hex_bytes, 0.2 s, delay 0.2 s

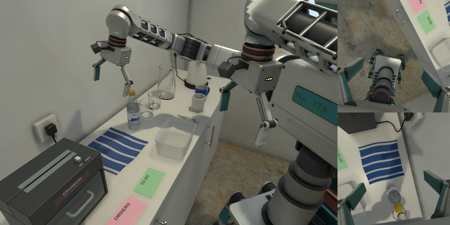R -227 368 769, -24 97 -2, -85 -21 48, 144. L 191 307 439, 0 100 0, -34 0 94, 144. Camera 656, 2 53 85, 100 -3 0

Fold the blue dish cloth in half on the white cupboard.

7837B297485C7547E735F800800800800800800000
